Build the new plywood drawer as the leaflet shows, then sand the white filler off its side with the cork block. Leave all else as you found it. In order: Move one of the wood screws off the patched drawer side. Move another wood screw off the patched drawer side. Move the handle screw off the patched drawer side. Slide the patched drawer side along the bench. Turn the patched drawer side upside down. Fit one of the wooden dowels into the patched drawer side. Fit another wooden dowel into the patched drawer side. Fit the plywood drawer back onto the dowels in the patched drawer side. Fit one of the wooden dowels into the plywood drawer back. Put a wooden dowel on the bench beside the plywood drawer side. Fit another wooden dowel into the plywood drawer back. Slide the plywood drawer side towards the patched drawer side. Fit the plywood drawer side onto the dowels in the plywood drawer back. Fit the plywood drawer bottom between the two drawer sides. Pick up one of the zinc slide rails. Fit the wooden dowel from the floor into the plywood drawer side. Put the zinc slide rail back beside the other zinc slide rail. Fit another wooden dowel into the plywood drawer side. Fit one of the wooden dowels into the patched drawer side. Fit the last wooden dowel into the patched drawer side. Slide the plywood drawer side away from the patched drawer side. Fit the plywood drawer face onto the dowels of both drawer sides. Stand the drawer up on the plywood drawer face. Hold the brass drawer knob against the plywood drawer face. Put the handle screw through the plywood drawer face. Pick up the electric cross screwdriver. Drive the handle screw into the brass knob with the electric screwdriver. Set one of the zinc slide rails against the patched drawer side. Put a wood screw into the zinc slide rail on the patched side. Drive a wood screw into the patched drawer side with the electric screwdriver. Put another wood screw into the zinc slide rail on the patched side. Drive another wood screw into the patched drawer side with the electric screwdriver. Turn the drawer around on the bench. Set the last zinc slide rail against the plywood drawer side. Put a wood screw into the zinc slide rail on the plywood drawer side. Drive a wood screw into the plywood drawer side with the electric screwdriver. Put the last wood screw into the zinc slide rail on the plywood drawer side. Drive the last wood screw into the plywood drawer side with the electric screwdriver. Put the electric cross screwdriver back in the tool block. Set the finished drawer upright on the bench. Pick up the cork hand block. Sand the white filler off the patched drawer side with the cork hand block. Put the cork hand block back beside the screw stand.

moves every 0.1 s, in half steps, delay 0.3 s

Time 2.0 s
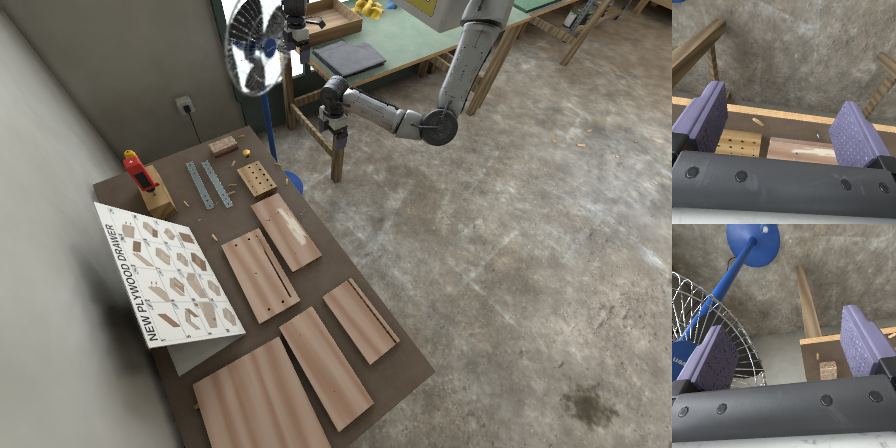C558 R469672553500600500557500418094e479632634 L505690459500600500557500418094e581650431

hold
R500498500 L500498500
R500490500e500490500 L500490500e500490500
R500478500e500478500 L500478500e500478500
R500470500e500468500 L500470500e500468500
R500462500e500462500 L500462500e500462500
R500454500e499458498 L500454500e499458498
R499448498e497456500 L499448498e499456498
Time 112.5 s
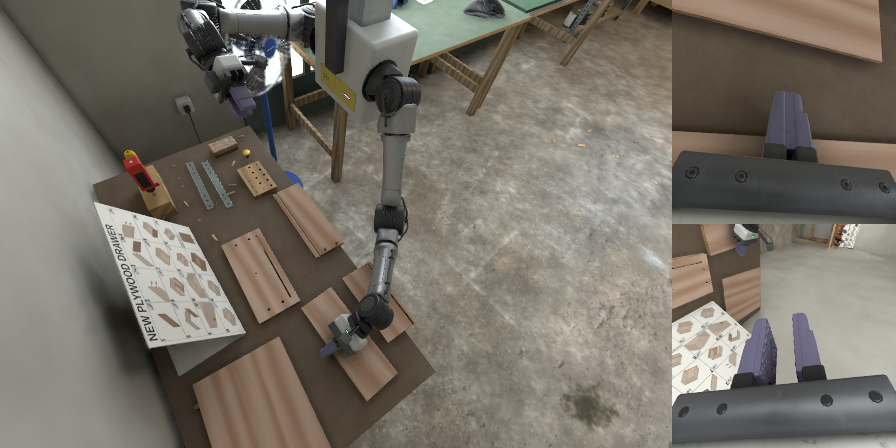C558 R454617398554543428546413483019e401620506 L502723287428548450443500582000e554710389

hold
L504508509
hold
hold
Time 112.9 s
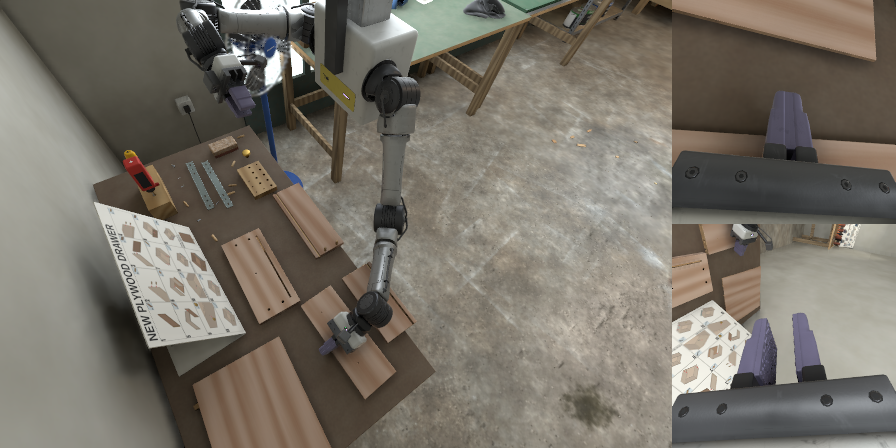C558 R454617398554543428546413483019e401620506 L502723288428548450443500582000e554711391

L490508500
L482508496
L481508494
L487508499
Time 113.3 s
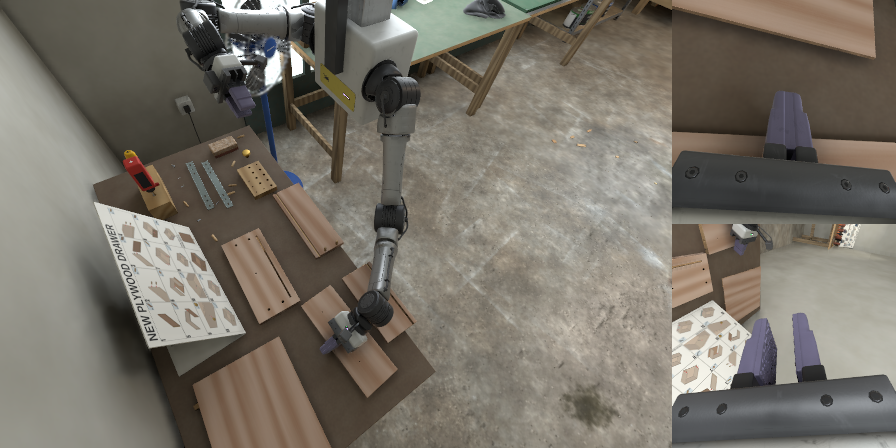C558 R454617398554543428546413483019e401620506 L503723289428548450443500582000e555711391

L503508510
L513508518
L512508516
hold
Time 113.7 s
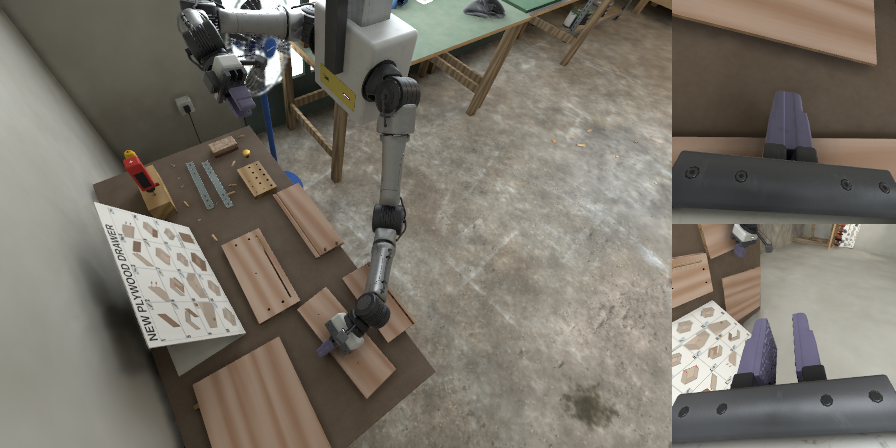C558 R454617398554543428546413483019e401620506 L501723287428548450443500582000e553710390

hold
L492508499
L482508493
L480508493
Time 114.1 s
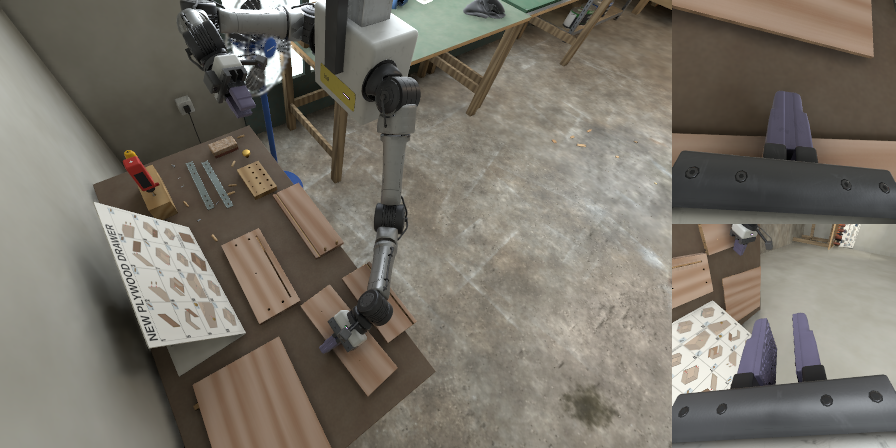C558 R454617398554543428546413483019e401620506 L502723289428548450443500582000e554712391

hold
L503508510
L513508518
L513508518
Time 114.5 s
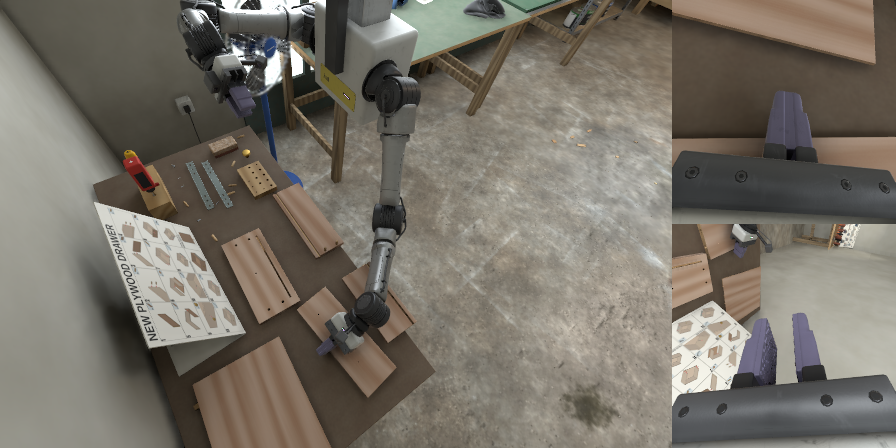C558 R454617398554543428546413483019e401620506 L500723288428548450443500582000e553711390

hold
hold
hold
L497494502
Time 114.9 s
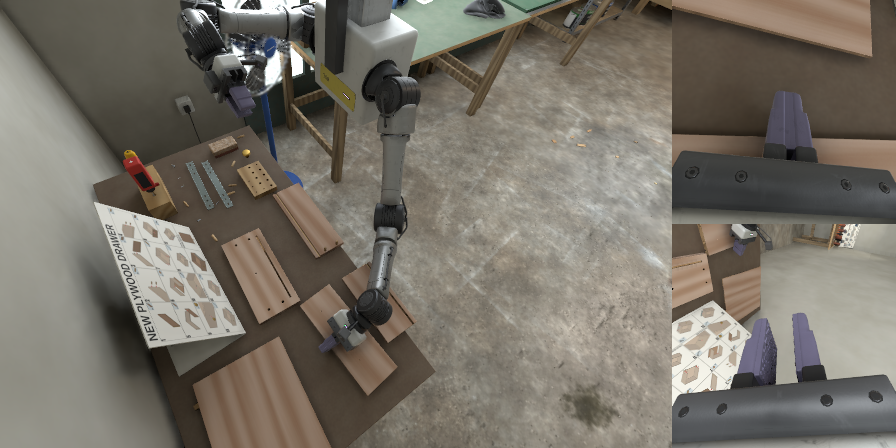C558 R454617398554543428546413483019e401620506 L502723290428548450443500582000e554712392

L497480500498500501540
L509460496496502498540e516490488
L528450491493504490540
L560454491488506477540
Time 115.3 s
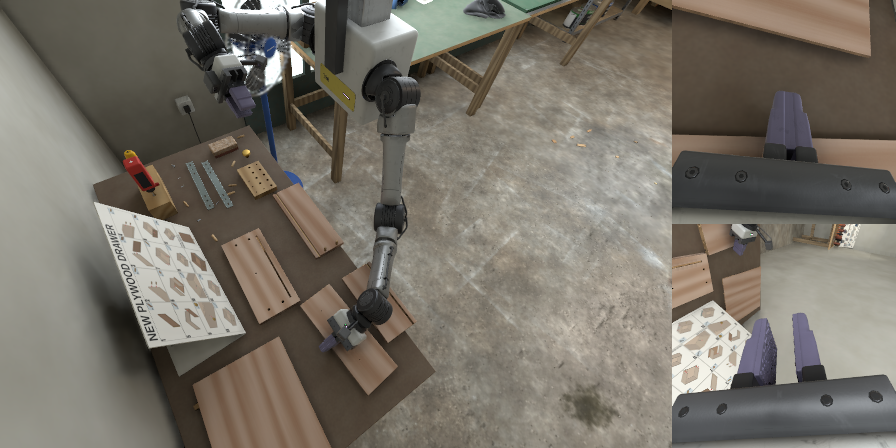C558 R454618399554543428546413483019e401620506 L502722290428548450443500582000e554712392

L587466493484510467540
L602474497483514463540
L606472499482516461532
L601464503480520463500
